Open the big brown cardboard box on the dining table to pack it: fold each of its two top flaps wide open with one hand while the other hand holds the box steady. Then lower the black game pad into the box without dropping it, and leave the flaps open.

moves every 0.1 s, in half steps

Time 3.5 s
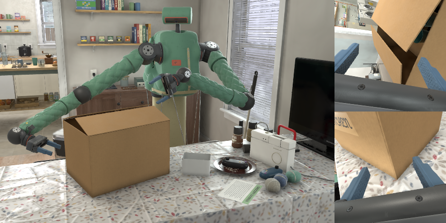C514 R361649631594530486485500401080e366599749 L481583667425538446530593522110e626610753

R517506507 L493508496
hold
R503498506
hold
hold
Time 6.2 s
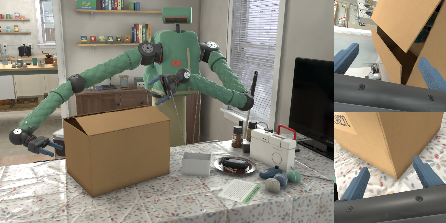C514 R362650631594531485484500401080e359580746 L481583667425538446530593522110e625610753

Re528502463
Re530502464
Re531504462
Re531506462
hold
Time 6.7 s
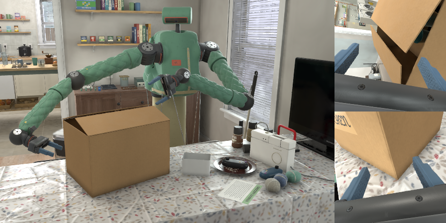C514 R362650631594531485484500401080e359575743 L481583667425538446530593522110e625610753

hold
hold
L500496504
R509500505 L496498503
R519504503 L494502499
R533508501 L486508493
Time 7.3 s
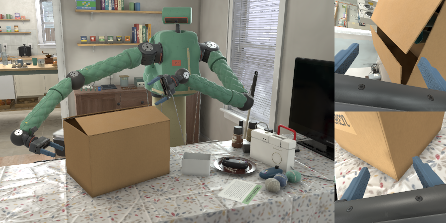C514 R364651631594531485484500401080e359574743 L480584667425538446530593522110e624610753

R541512499 L480512487
R548516498 L476514485
R548516498 L476512485
R546512499 L476512485
R537506499500502500497 L475510487
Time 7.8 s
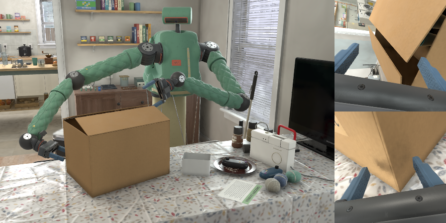C514 R376656629594531485484500401080e359575744 L473588662425538446530593522110e618611751

R527502500500502500496e522518475 L477510488
R515500501 L481506488
R508496502497500501497 L481506488
R505496503 L481506488
R503494504500500500497 L480506490
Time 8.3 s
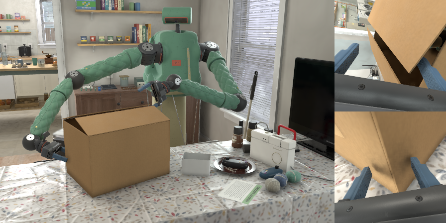C514 R378657629594531484484499401073e359574744 L468591659425538446530593522110e613611749

L482506491
R501494503500500500497 L488502494
L495500497
R503494504500500500497 L500498500
hold
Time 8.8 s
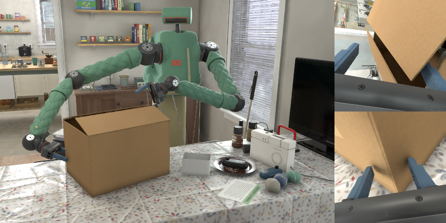C514 R378657629594531484483500401064e359574744 L465592656425538446531593522110e610611748

R502496505500500500497
hold
R503496504500498500497 L501496503
hold
R504494505500500500497
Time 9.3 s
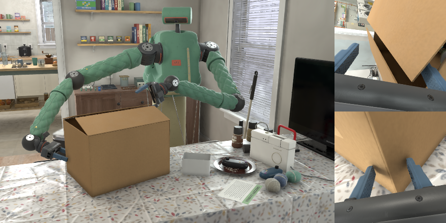C514 R378657629594531485484500401056e359574743 L465592656425538446530593522110e610611748

hold
hold
R504496505500498500497 L501490507
L497484510
R505496503500500500497 L492472516500502500500
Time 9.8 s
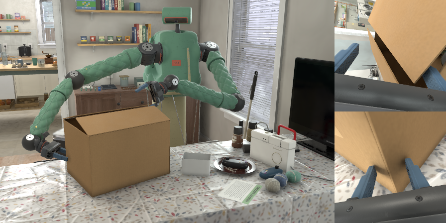C514 R378657629594531484484500401052e359574744 L464590657425537446530593522110e609611748

L488460523
L483446532
L478436538
L469428547
L463426553
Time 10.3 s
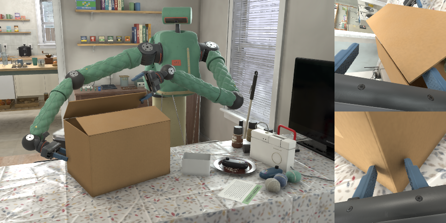C514 R378657629594531484483500401052e359574744 L458576666425538446531593522110e606606744

L456432563503500499500e450480479
L448442570504500497500e443480480
L443462576505500494500e439480479
L439480579507500490500e436480480
L436500580508500488500e433488486
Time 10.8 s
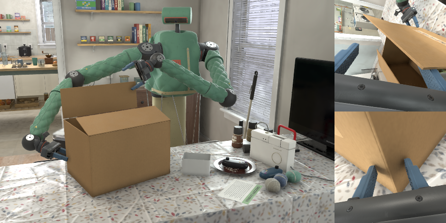C514 R378657629594531484483500401051e359574744 L444566684427544448536590526110e594601740

L437516578508502488500e434496493
L442538573508502488500
L446554569508500488500
L454568557507500490500
L460576547507500490500
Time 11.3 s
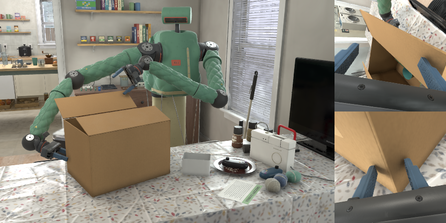C514 R378657629594531484483500401051e359574744 L430580700431554452544584532110e581603740

L471582534507500490500e468530515
L481578524506500492500e476532517
L492560512e486524513
L498536504501500498500e495514509
L510502494e499502502
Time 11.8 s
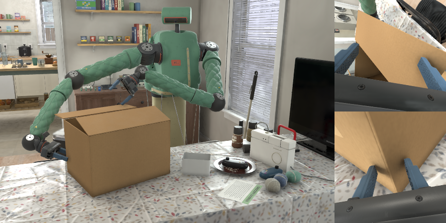C514 R378657629594531484483500401051e359574744 L426595704434559454548580535110e578609743

L520474483496500503500
L533452467495500506500
L544446455494500508500
L555454441493500510500
L563466431492500512500
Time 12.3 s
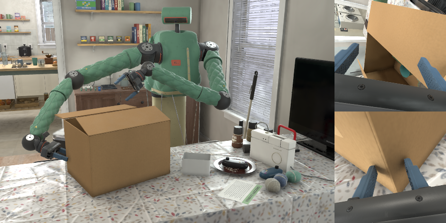C514 R378657629594531484483500401051e359574744 L436585692431553451543585531110e586606742

L570480421492500512500e553504507
L572490418492500512500e551508511
L571504420492500512500e550510512
L572514418492500512500e550508512
L568522420493500510500e543506513
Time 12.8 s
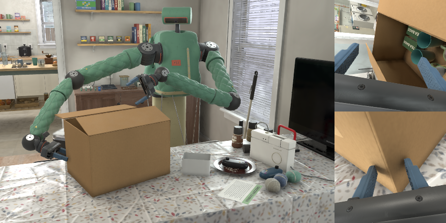C514 R378657629594531484483500401051e359574744 L454586670426542448535591525110e602608744

L569528419494500508500e537504510
L563526427495500506500
L558522431497500505500
L550508438498500504500
L546500443
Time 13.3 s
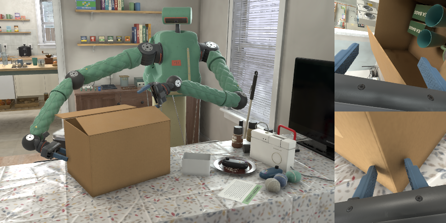C514 R378657629594531484483500401051e358574744 L469592651424538447530593522110e613607746

L538488452
L533478458
L529462466
L526450468
L527436469
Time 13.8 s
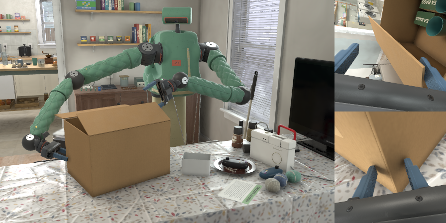C514 R378657629594531484483500401051e359574744 L476584641424538447530593522110e617598743

L529430466
L536424451500498500500
L540430444501498498500
L546442434503494495500
L550456425504492493500
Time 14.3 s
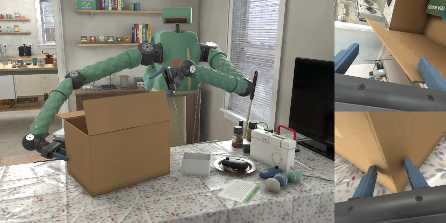C514 R378657629594531484483500401051e358574744 L486568625427540445532592524110e618583737

L551476418506488492500
L552494412507486490500e457458475
L550516416508486488500e448470478
L549532419510486489500
L546550425509486491500
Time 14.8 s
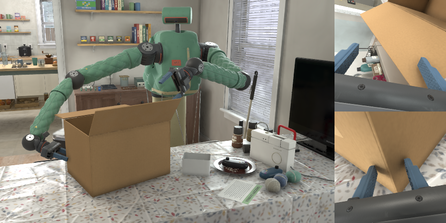C514 R378657629594531484483500401051e358574744 L499571603437551441536586535110e612573733

L539564433507486490500
L531576444507486490500
L525578457509486491500
L514574473508490493500
L510562485505492496500
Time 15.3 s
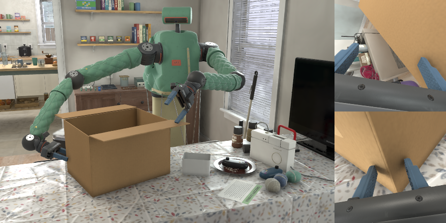C514 R378657629594531484483500401051e358574744 L505591590447559439538581545110e604573731

L505542494502494496500
L504524500
L501508503
hold
hold
hold
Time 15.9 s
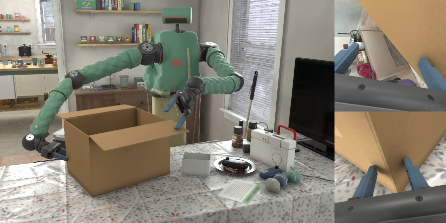C514 R378657629594531484483500401051e358574744 L505597589449560439538580546110e602575731

R505494503499498502537 L505490507
L508482511
R505494503498500499500 L513472514
L515462519
R495494504 L519454524
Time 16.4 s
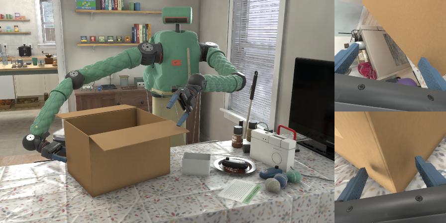C514 R379657629594531485484500401088e358574744 L507592591449560438538580546110e606573731

R487492507 L522450527
R472486510 L531456532501500498500
R457478509499500502503 L540460541502498496500e527496505
R445464505500502504500 L556466554501496494500
R444448500500504509500 L567472566502494492500
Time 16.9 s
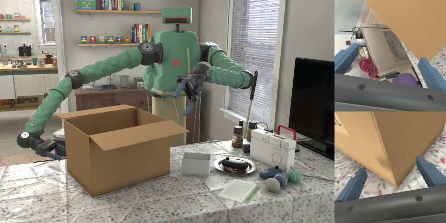C514 R370653630593532484483500401091e358573744 L516583600451562438539579548110e619571734

R455428488501508516500 L577474574503492490500
R465414475500512522500 L581476578506492489500
R477402466500514527500 L582480581506492489500
R482398461499514529500 L582482581506492489500
R483396459499514529500 L581482578504492488500
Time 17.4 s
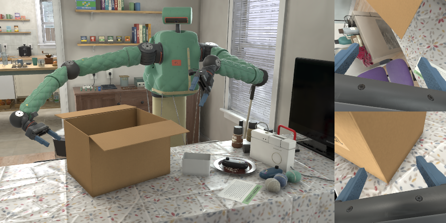C514 R361632623584549476474496403091e350558751 L536577619462568437543573553110e643568743

R481396459499516529500 L581482578504492488500e561492534
R483396459499516529500 L579482577506492489500e557490534
R484394460499516529500 L582480581506492488500e559486538
R499402463500514527500 L583478579504492488500
R513412466501514525500 L583480579504492488500
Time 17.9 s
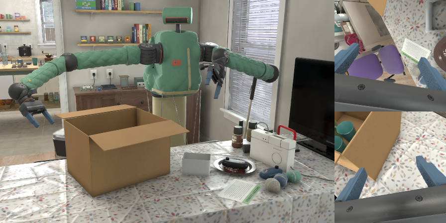C514 R357607612565568465464488408091e346548755 L556573638474573437546567558110e662565756

R542426467500512522500e513484475 L583480579506492489500
R565438471499510520500e514484473 L582480581506492489500
R586450473499508515500 L581482578506492489500
R596458475498508512500 L579480577504492488500
R600464480498508512500 L579478577504492488500
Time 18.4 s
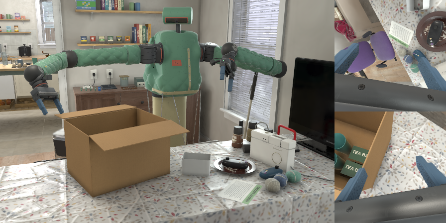C514 R374593604550577460458481411091e347543754 L577569658486577438547561564110e679559770

R601466487498508512500 L580478580505492487500
R599472500498508512500 L582480581506492488500
R602482512497508514500 L582480581506492489500
R603494527499508515500 L580480580506492489500
R606500535499506515500 L582478581504492488500
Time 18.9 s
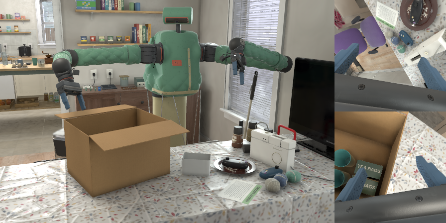C514 R400588604536582455454474415091e348542752 L598564678498580440549553570110e694553788

R602504537499506515500 L581478578504492488500
R606504539499506515500e515496476 L585480580504490488500
R606502539499506515500e518496469 L583482579506490489500
R606502539499506515500e522496462 L581480578506492489500
R601506539499506515500 L572482573506494489500
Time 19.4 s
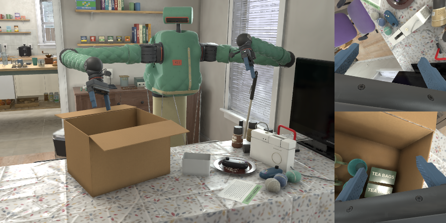C514 R427590613522585453454467418091e350541749 L619559698511582443548546575110e705548809

R602502537499506515500 L563480564503494490500
R602504537499506515500 L547486549504494493500
R601504539499506515500 L531490532502496496500
R606504539499506515500 L516494517501498498500
R603502535497506514500e553496433
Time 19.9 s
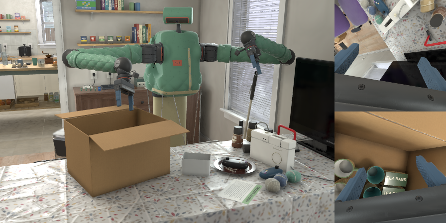C514 R453591622508587451454459421091e358541738 L629556709517582445547542578110e709545821

R606500535499504511500e560494432
R608498531502502505500e563496431
R611500528504500500500
R613500525506498497500
R611500524505496496500
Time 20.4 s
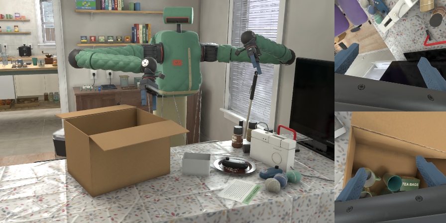C514 R481592629503588452455459421091e372541723 L630557708517582446547541578110e709545821

R611500524505496494500e572504438 L503498504
R613500525505496494500e577500438
R616498524505496494500e580502440
R616498524505496494500e585504440
R615498521505496494500
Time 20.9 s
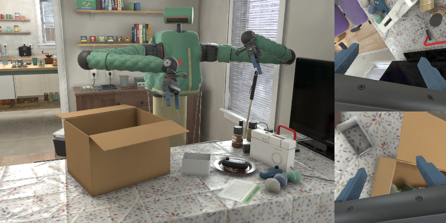C514 R508593634509589456455464418091e389540709 L630557709517582446547542578110e709545822

R611500521505496494500
R612500522505496494500
R608510522507496495500
R605520519507494495500e592514457
R595538516507496495500e585524465 Le497498492
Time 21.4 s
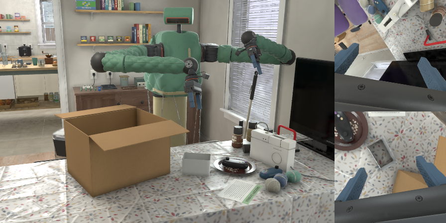C514 R539596639515592463457472414091e410543698 L630557709517582446547542578110e709546821

R589554515510496494500e584536469
R581568513512496495500 L496494503
R578578511512496495500
R579578509510496494500
R578578511510496494500
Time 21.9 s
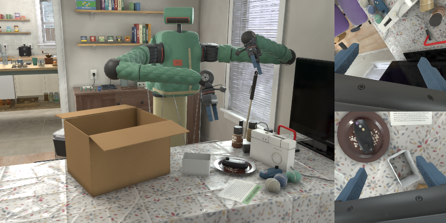C514 R562614642520594472459482410091e429553692 L630557709517582446547542578110e709545822

R576576510512496495500
R579580512512496495500
R576576510510496494500e587550493
R578578511512496495500
R570568509509496496500
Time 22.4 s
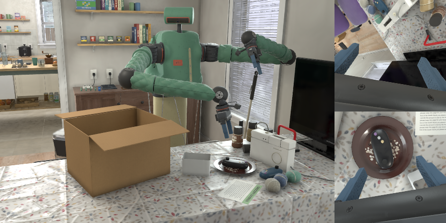C514 R580633644524595482462492408091e448565690 L630557709517582446547542578110e709545822

R562564510509498496500
R546546508506498497500
R529528506504498497500
R512508504
R501502503
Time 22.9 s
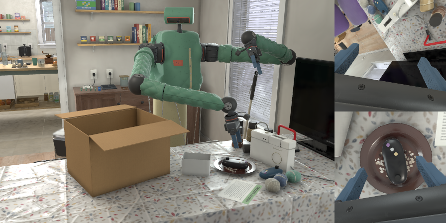C514 R594646645527596489464499407091e459572690 L630557709517582446547542578110e709545821

hold
hold
hold
hold
R497494501 L496498500
R495494502 L492498498
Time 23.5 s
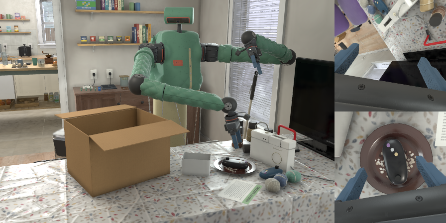C514 R594646645527596489464499407091e459572690 L630557709517582446547542578110e709545821

R495494502
hold
hold
Re519498498
Re520468492
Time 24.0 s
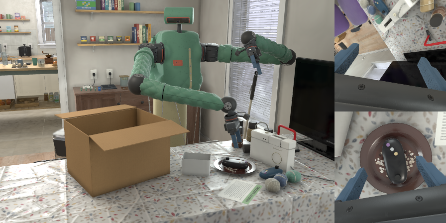C514 R593646645527596489464499407091e459571690 L630557708517582446547542578110e709545821

Re524446488
Re529438488
Re530442491
Re536440492
Re539442493
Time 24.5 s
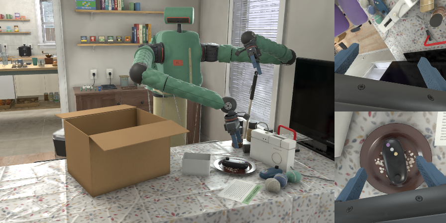C514 R593646645527596488464499407091e462554687 L630557708517582445547542578110e709545821

Re536444496
Re539446498
Re544448498
Re546446502 Le498498495
Re539470502
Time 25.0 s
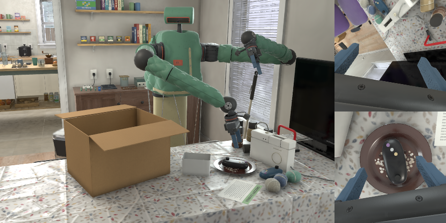C514 R593645645527596488464499407091e469536686 L630557708517582446547542578110e709544821

hold
hold
R496496500 L496494500
hold
hold
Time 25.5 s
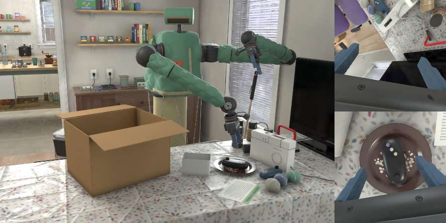C514 R593645645527596489464499407091e470533687 L630557708517582446547542578110e709545820

R495506504503500504500
R494518503504500509500
R492536503509500518500
R489550503509502525500
R488562505510502528500
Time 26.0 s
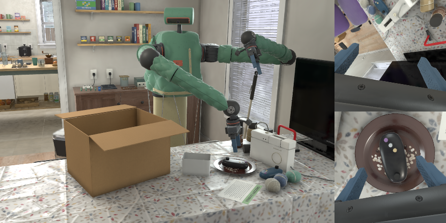C514 R592653645516599494463500407091e477538687 L630557708517582446547542578110e709545821

R487564504511500526500
R487562503510500521500 L496496503
R492556503504502513500
R495550502501500507500e544554511
R496544503e537546510
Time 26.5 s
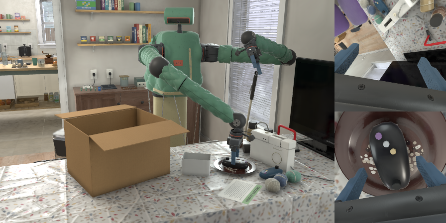C514 R590669646500600501463500407091e488549689 L630557708517582446547542578110e709545820

R497530501
R499522502
R497508501
R497500501
hold
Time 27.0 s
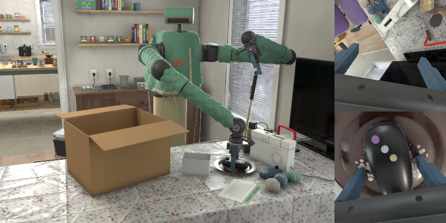C514 R590675646500600500463500407091e490552689 L630557708517582446547542578110e709544821

R499496502500500500493
hold
R497498501500500500493
R497496501500500500493
R497496501500500500493
